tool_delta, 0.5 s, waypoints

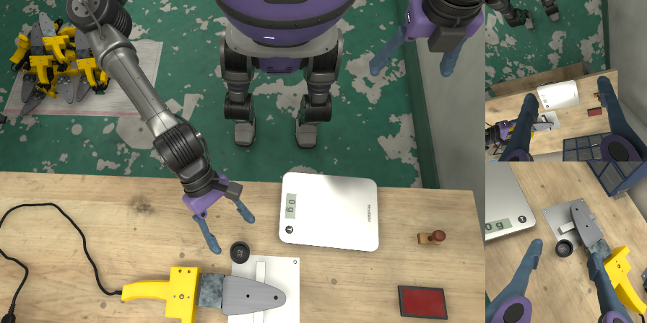R -66 668 115, 38 72 -58, -72 -17 -68, 78. L 252 463 350, 0 100 0, 100 0 -6, 100. Camera 761, -6 93 37, 100 6 0

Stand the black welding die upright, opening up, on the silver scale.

R482504548495500514500 L500500500
